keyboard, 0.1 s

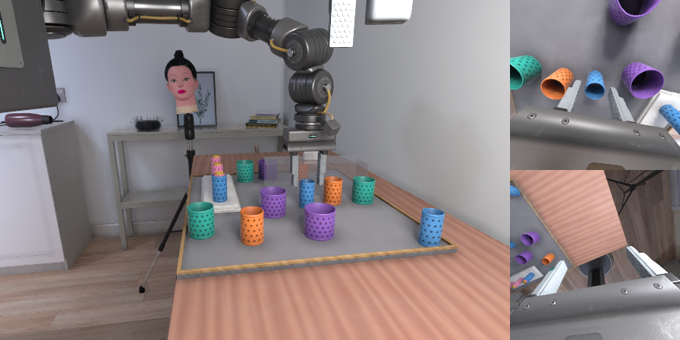R 71 -40 235, 0 100 0, -6 0 -100, 110. L 120 220 698, 0 100 0, -99 0 -16, 50. Camera 1094, 0 27 96, 100 1 0

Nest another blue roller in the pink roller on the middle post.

L> f4
